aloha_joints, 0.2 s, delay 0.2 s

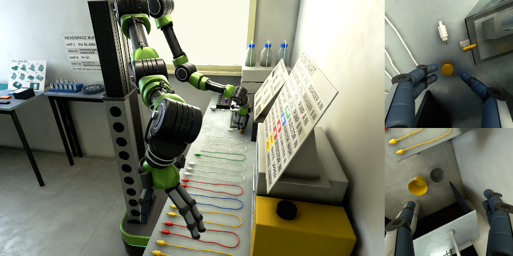R joints 65 57 40 -25 -108 -46, 341 -879 322, 17 -27 -95, 91 -33 26, 126, tips 0 -75 146, 12 74 147, -12 74 147. L joints -20 16 64 -41 -76 -91, 561 115 49, 0 0 -100, 50 86 0, 42, tips 0 30 145, 12 -29 146, -12 -29 146. Torso joints 825. Base. Camera 458 -1247 757, -13 87 -47, 99 13 -3
[-0.356, 0.283, 1.120, -0.712, -1.329, -1.590, 0.33, 0.000, 0.030, 0.145, 0.012, -0.029, 0.146, -0.012, -0.029, 0.146, 1.139, 1.003, 0.698, -0.444, -1.883, -0.797, 1.00, 0.000, -0.075, 0.146, 0.012, 0.074, 0.147, -0.012, 0.074, 0.147, 0.825, 0.000, 0.000, 0.000]

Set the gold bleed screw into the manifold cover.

[-0.359, 0.303, 1.022, -0.725, -1.272, -1.536, 0.33, 0.000, 0.030, 0.145, 0.012, -0.028, 0.146, -0.012, -0.029, 0.146, 1.139, 1.002, 0.699, -0.445, -1.883, -0.797, 1.00, 0.000, -0.075, 0.146, 0.012, 0.074, 0.147, -0.012, 0.074, 0.147, 0.825, 0.000, 0.000, 0.000]
